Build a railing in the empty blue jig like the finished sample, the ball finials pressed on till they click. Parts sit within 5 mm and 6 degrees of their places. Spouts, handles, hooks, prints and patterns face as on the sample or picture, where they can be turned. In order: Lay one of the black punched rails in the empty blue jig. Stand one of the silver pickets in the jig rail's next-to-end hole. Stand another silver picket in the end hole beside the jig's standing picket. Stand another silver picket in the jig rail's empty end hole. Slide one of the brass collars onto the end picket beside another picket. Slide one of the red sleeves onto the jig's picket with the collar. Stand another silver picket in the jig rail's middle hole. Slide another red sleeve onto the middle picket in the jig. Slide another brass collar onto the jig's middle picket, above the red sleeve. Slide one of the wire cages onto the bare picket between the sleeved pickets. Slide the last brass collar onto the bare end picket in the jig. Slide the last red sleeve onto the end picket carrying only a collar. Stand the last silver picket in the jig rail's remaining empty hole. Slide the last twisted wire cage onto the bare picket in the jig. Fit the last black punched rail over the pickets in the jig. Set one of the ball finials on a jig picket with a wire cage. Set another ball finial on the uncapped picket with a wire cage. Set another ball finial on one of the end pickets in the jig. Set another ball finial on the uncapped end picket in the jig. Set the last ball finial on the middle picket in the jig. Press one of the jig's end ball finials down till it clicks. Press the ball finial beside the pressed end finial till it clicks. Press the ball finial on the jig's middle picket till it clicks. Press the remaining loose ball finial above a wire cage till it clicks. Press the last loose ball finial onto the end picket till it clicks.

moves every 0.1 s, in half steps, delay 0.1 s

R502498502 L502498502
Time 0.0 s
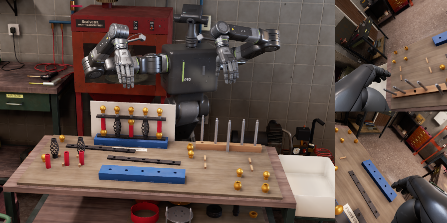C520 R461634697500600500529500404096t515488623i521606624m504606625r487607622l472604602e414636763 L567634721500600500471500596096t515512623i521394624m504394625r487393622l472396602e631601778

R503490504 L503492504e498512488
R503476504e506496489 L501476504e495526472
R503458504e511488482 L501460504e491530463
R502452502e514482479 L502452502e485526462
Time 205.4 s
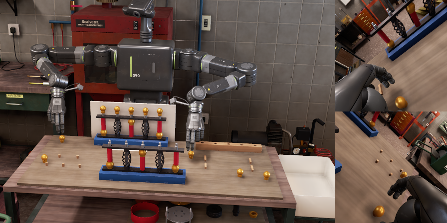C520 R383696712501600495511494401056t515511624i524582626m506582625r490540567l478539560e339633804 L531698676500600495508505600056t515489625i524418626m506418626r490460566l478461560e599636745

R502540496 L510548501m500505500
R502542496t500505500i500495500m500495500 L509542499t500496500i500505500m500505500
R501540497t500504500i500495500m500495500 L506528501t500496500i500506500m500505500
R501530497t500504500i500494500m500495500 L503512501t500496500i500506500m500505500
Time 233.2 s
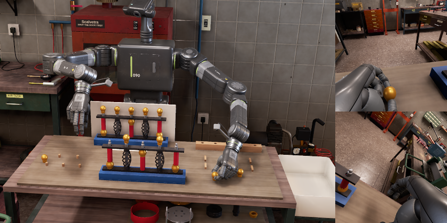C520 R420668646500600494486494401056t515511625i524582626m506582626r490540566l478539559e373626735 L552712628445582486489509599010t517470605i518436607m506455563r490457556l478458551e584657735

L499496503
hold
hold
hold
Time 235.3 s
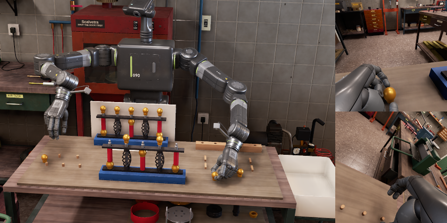C520 R391681656499600495468494405056t515511625i524582626m506582626r490540566l478539559e356632751 L552708628445582486489509599022t516479607i516427608m506456568r490459559l478459553e586654735

R426566525501516502500 L498434501502500492500t500501500m500500505r500500502l500500503
R442562520500512500500 L497444502503500482500r500500502l500500503
R464554513 L497454502505498474500
R479542508 L497454502505498466500r500500502
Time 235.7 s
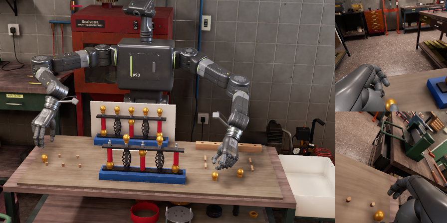C520 R377694660498600495459495409056t515511625i524582626m506582626r490540566l478539559e353637756 L552697629453588488489508599024t516480607i516426608m506457574r490460563l478461558e588646735

R493524504 L495454503507498462500r500500502l501500501
L497454502506498461500r500500502
L496456500506498461500r500500502e483450480
Re501492497 L496458500506498461500
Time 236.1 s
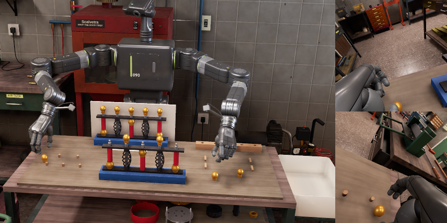C520 R376698661498600495459495409056t515511625i524582626m506582626r490540566l478539559e352638757 L552690629473596491490507599024t516480607i516426608m506457574r490460565l479461559e587636732

L497456502506498464500
L497458502506498468500
L499458503504500476500
L499464503503500486500
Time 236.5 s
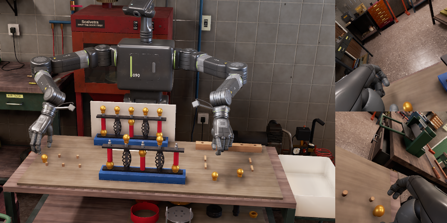C520 R376698661498600495459495409056t515511625i524582626m506582626r490540566l478539559e352637756 L552682629496600494490505599024t516480607i516426608m506457574r490460566l479461559e583629728

L503484505
L502502503501500497500
L502510503
hold
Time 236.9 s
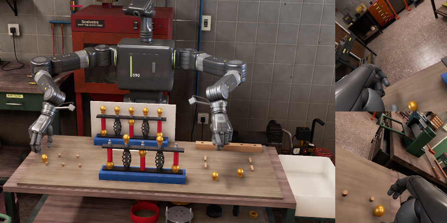C520 R376698661498600495459495409056t515511625i524582626m506582626r490540566l478539559e352637756 L553680629501600495490505599024t516480607i516426608m506457574r490460566l479461559e583629728

hold
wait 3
R502498503
R504498502
hold
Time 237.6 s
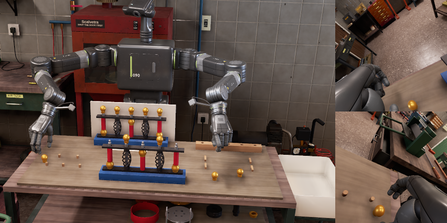C520 R376698661498600495459495409056t515511625i524582626m506582626r490540566l478539559e352637756 L553681629501600495490505599024t516480607i516426608m506457574r490460566l479461559e583629728

hold
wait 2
Lt501502504i500496506m500500505
Lt502509513i501487515m499495523
Lt500520517i503476516m499478542
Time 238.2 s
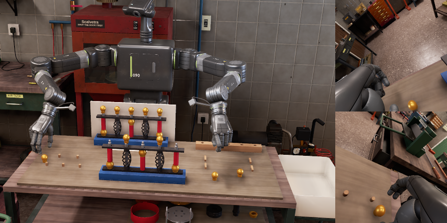C520 R376698661498600495459495409056t515511625i524582626m506582626r490540566l478539559e353637756 L553681629501600495490505599026t517482609i516423612m506457577r490460566l479461559e583629728

Lt500527511i504477509m500446543
Lt500521504i506484502m501447527
Lt498512499i505492499m501460508
Lt498505499m501483500
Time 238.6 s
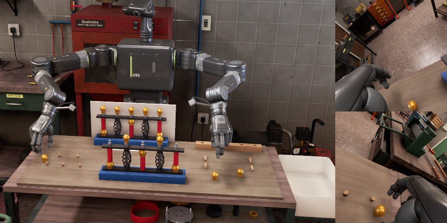C520 R376698661498600495459495409056t515511625i524582626m506582626r490540566l478539559e353637756 L553681629501600495490505599094t517509624i522396625m506405626r490460566l479461559e583629728

Li501499500
hold
hold
R500516500t500503500i500497500m500496500 L501516502t500497501i500503501m500503500
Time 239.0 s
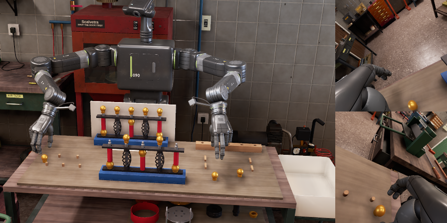C520 R376698661498600495459495409056t515511625i524582626m506582626r490540566l478539559e353637756 L553681629501600495490505599096t515512623i524394624m506394625r490460566l479461559e583629728

R499534498t500505500i500495500m500494500 L501538502t500491501i500509501m500509500
R499546498i500495500 L501562502t500489501i500512501m500512500
R499542498t500504500i500495500m500494499 L501570502t500488501i500511500m500512500
R500526500t500504500i500494500m500494500 L501564502t500488500i500510500m500512500e493520497
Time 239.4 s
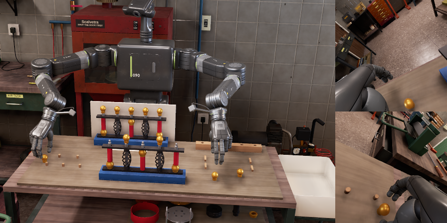C520 R376705660498600495459495409045t515516625i524577626m506576626r490540566l478539559e354640755 L553691629501600496490504599079t515501624i523407626m506406625r490460566l479461559e582633728

Rt500504500i500494500m500494500 L499550503t500488500i500511500m500511500e492516495
Rt500504500i500494500m500495500 L499526503t500498500i500501500m500501500
Rt500505500i500494500m500494500 Lt500494500i500503500m500503500r500500498l500500499
Rt500505500i500494500m500494500 L501498502t500497500i500503500m500503500r499500500l500500501
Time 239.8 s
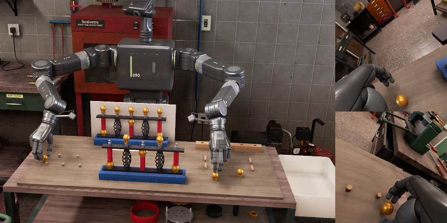C520 R376707660498600495459495409031t515522625i524568626m506567626r490540566l478539559e354641755 L553697629501600495490505599061t515491625i523414626m506415625r490460565l479461559e581635727

Rt500505500i500494500m500494500 Lt500497500i500502500m500503500r499500500l500500501
Rt500505500i500494500m500494500 Lm500502500r500500501l500500501
Rt500506500i500494500m500494500 Lt500499500i500500499
Rt500506500i500493500m500494500 Lt500494499i500503499m500503499r500500499l500500499
